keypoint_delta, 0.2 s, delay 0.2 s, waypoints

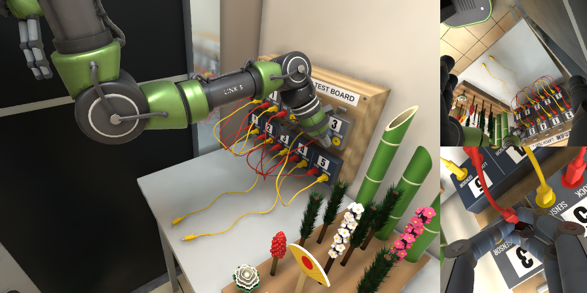R 276 345 564, 55 67 50, -22 -46 86, 0, tips 0 -8 143, 12 11 146, -12 -6 140. L -345 146 572, 21 97 9, 21 -14 97, 126, tips 0 75 145, 12 -74 147, -12 -74 147. Base. Camera 1370, 0 56 83, 100 0 0

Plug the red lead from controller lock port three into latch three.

R503500502502500501502500501t500527483i500466479m500488492 L501500500499500501499500501 B500500500
